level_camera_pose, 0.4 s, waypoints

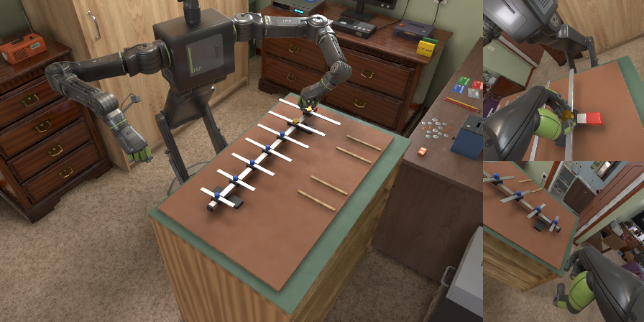R -368 913 953, 0 100 0, 76 0 -66, 15, tips 18 26 107, 17 68 107, 6 43 74, -10 40 66, -21 39 60. L 262 982 1319, 0 100 -2, 98 -1 -19, 14, tips 25 -33 123, 26 -64 126, 4 -59 124, -10 -43 56, -22 -42 51. Base. Camera 1926, -2 70 72, 100 3 0
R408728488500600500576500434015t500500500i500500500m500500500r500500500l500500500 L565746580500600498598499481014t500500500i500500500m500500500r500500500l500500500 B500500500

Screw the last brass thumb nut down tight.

Rt500500501r500500499l501500500 L566745580501600498598499481019t500503500i499496500m500496500r500501500l501500501
